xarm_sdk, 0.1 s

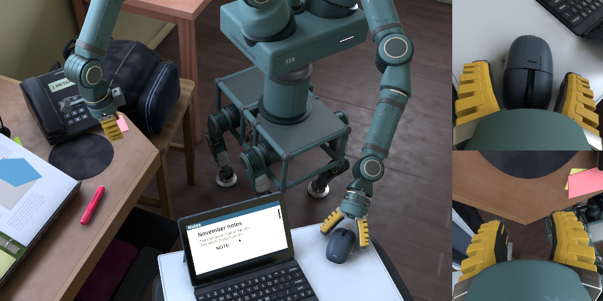R 185 -679 867, 5 20 -98, -97 25 0, 52. L 675 -281 676, 49 -73 -48, -85 -53 -7, 73. Camera 1178 -926 1830, -59 34 -73, 51 86 0
right.set_servo_cartesian([184.6, -678.9, 867.0, 179.9, 11.9, -104.4])
right.set_gripper_position(507)
left.set_servo_cartesian([674.6, -281.0, 675.7, -172.2, -61.0, -64.9])
left.set_gripper_position(710)

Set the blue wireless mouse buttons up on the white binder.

right.set_servo_cartesian([184.8, -678.9, 867.0, 179.9, 11.9, -104.4])
right.set_gripper_position(494)
left.set_servo_cartesian([673.8, -279.6, 678.0, -172.3, -61.0, -64.8])
left.set_gripper_position(702)
